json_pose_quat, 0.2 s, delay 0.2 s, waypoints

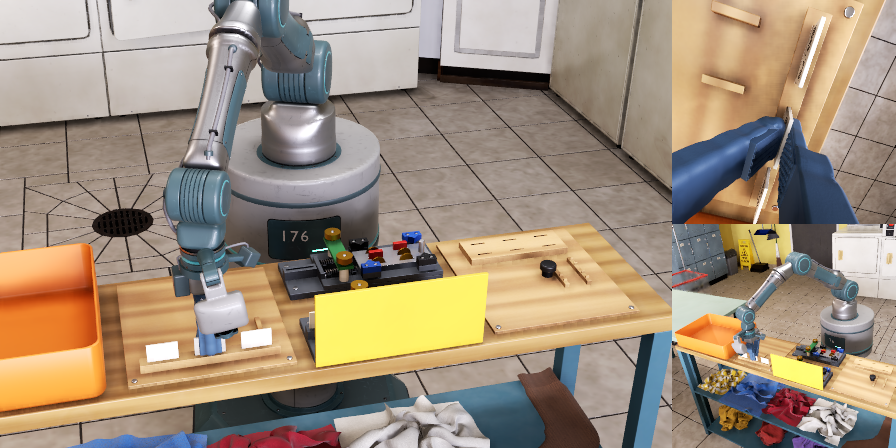R 678 -177 836, -1 0 -100, 99 15 -1, 2. Base. Camera 1927 -116 1725, -87 9 -48, 10 99 0
{"arm": {"position": [0.678, -0.177, 0.836], "rotation": [0.003, -0.652, -0.758, 0.001], "gripper": 0.002}, "base": [0.000, 0.000, 0.000]}

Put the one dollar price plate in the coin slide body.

{"arm": {"position": [0.678, -0.177, 0.854], "rotation": [-0.001, -0.652, -0.758, -0.001], "gripper": 0.000}, "base": [0.000, 0.001, 0.000]}
